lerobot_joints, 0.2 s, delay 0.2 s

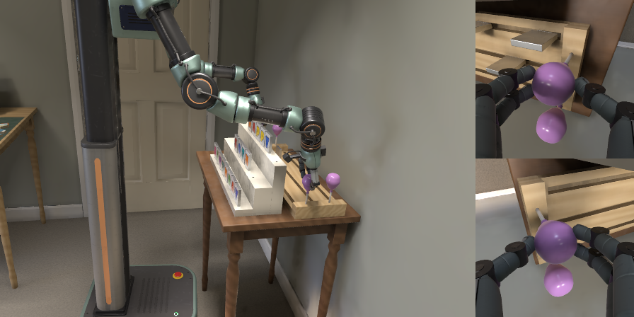R joints 22 12 60 34 -74 -105, 574 -256 135, 20 36 -91, -11 93 35, 37, tips 0 -28 145, 12 26 146, -12 26 146. L joints 9 20 76 40 -75 -90, 508 314 134, 21 -31 -93, -10 93 -34, 41, tips 0 29 146, 12 -28 147, -12 -29 147. Torso joints 928. Base. Camera 195 -1319 630, 12 92 -37, 99 -11 6
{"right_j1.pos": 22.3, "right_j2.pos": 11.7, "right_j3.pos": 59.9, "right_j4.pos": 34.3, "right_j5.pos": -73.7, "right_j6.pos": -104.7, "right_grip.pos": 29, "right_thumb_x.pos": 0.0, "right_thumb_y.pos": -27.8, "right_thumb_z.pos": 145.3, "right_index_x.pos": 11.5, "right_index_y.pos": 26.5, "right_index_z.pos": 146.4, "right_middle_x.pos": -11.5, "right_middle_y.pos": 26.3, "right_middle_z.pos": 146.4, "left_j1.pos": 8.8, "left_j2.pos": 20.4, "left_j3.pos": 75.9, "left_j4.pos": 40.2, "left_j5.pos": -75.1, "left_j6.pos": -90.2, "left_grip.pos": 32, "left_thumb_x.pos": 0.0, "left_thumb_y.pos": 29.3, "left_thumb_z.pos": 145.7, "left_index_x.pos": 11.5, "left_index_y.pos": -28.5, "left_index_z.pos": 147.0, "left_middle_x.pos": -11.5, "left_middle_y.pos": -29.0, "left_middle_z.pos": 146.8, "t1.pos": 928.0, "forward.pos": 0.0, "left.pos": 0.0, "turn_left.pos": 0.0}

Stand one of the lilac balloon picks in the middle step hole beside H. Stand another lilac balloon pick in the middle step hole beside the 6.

{"right_j1.pos": 20.8, "right_j2.pos": 13.0, "right_j3.pos": 69.0, "right_j4.pos": 34.6, "right_j5.pos": -80.1, "right_j6.pos": -100.5, "right_grip.pos": 17, "right_thumb_x.pos": 0.0, "right_thumb_y.pos": -7.9, "right_thumb_z.pos": 138.2, "right_index_x.pos": 11.5, "right_index_y.pos": 11.5, "right_index_z.pos": 142.3, "right_middle_x.pos": -11.5, "right_middle_y.pos": 11.3, "right_middle_z.pos": 142.4, "left_j1.pos": 8.7, "left_j2.pos": 20.4, "left_j3.pos": 76.0, "left_j4.pos": 40.2, "left_j5.pos": -75.1, "left_j6.pos": -90.1, "left_grip.pos": 19, "left_thumb_x.pos": 0.0, "left_thumb_y.pos": 20.6, "left_thumb_z.pos": 143.9, "left_index_x.pos": 11.5, "left_index_y.pos": -21.2, "left_index_z.pos": 145.4, "left_middle_x.pos": -11.5, "left_middle_y.pos": -22.1, "left_middle_z.pos": 145.4, "t1.pos": 928.0, "forward.pos": 0.0, "left.pos": 0.0, "turn_left.pos": 0.0}
